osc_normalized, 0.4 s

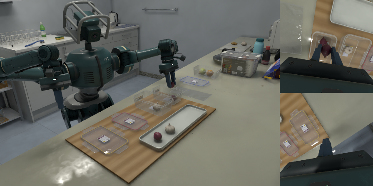R 443 -322 172, 30 -5 -95, -14 -99 0, 0. L 459 264 114, 21 4 -98, 22 -98 1, 31. Base. Camera 1276 -529 569, -74 53 -41, 59 81 -4

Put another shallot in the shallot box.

[0.000, 0.000, 0.000, 0.000, 0.000, 0.000, 1.00, -0.178, 0.019, -0.009, 0.007, 0.001, -0.015, 0.50, 0.000, 0.000, 0.000]
